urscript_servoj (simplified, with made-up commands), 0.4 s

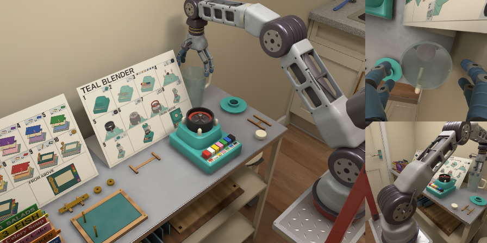R joints 2 46 54 0 80 -16, 1020 -30 181, 0 0 -100, 97 23 0, 119, tips 18 -68 147, 18 68 147, -18 68 147, -18 -67 147. Torso joints 314. Base. Camera 139 881 924, 56 -54 -63, -68 -73 2
servoj([0.0411, 0.8054, 0.9439, -0.0027, 1.3952, -0.2709])
rq_move(14)
set_thumb([0.018, -0.068, 0.147])
set_index([0.018, 0.068, 0.147])
set_middle([-0.018, 0.068, 0.147])
set_ring([-0.018, -0.067, 0.147])
set_torso([0.314])
set_base([0.000, 0.000, 0.0000])

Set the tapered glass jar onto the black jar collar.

servoj([0.0413, 0.8017, 0.9598, -0.0019, 1.3778, -0.2662])
set_thumb([0.018, -0.067, 0.147])
set_index([0.018, 0.067, 0.147])
set_middle([-0.018, 0.067, 0.147])
